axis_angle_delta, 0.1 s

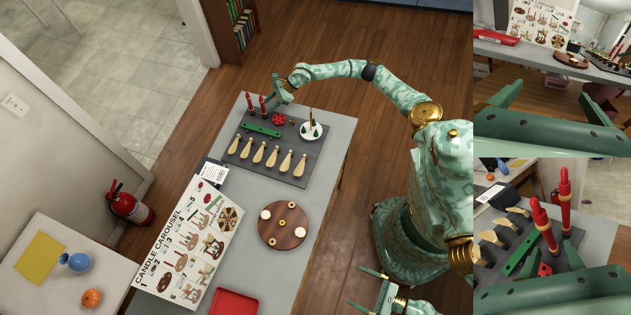R 689 -468 91, 76 20 -62, 25 -97 0, 44. L 432 288 17, 87 -47 -17, -47 -88 3, 110. Base. Camera 598 398 1263, 18 -46 -87, -98 1 -20

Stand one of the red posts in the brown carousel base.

right position: 1.9 0.5 -1.0; rotation: 0.77 0.64 -0.04 0.6
left position: 0.0 0.0 0.0
base: 0.0 0.0 0.0
